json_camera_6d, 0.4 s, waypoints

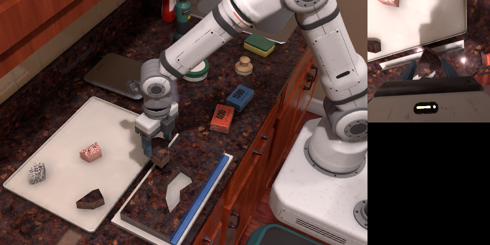R -68 55 1195, -3 69 72, 63 -55 55, 66. Camera 996, 2 -70 -71
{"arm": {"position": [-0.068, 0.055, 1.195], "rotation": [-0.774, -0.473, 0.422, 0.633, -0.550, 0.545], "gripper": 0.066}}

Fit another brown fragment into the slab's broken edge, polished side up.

{"arm": {"position": [-0.023, 0.088, 1.165], "rotation": [-0.219, -0.702, 0.677, 0.975, -0.142, 0.168], "gripper": 0.057}}
